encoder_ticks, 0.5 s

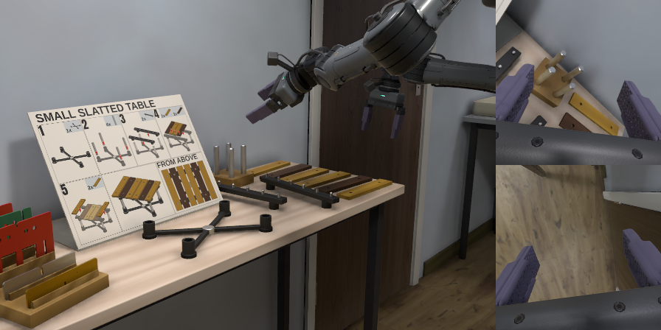R joints -11 -4 -2 112 15 -94 90, 395 -223 111, 14 8 -99, 96 -25 11, 94. L joints 24 48 -58 108 12 -47 -92, 580 204 226, 86 -9 -51, 17 -88 45, 94. Torso joints 574. Base. Camera -108 1428 415, 49 -84 -24, -86 -51 0
1927,2007,2029,3321,2214,984,3074,94,2323,2592,1384,3279,2182,1516,1001,94,574,0,0,2048

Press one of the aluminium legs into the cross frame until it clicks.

1927,2008,2029,3321,2214,983,3074,94,2357,2652,1304,3281,2152,1580,789,94,574,0,0,2048
